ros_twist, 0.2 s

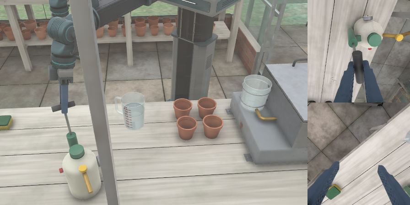R 716 -55 314, 0 0 -100, 0 100 0, 80. L 968 278 321, 25 3 -97, 39 91 13, 17. Camera 1293 933 891, -58 -51 -63, -66 75 0

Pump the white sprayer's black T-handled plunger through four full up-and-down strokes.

right_twist: {linear: {x: -0.001, y: -0.001, z: -0.013}, angular: {x: 0.00, y: 0.00, z: 0.00}}
right_gripper: {position: 0.080}
left_twist: {linear: {x: -0.007, y: -0.002, z: -0.010}, angular: {x: -0.01, y: 0.03, z: -0.01}}
left_gripper: {position: 0.000}
